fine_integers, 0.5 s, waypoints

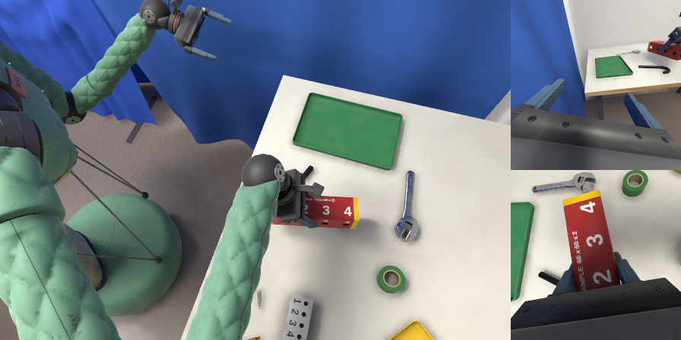R 532 -581 82, 41 -37 -83, -67 -74 0, 60. L 666 -24 151, 52 -83 -20, -84 -45 -32, 110. Camera 239 -780 913, 27 40 -88, 79 -62 -3
53206,-58149,8222,26346,-10239,7930,5998,66561,-2439,15136,16827,-13398,16600,11000

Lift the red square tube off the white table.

44330,-54992,8282,21550,-16602,6423,4995,62757,-9620,16027,16278,-15566,12677,9500
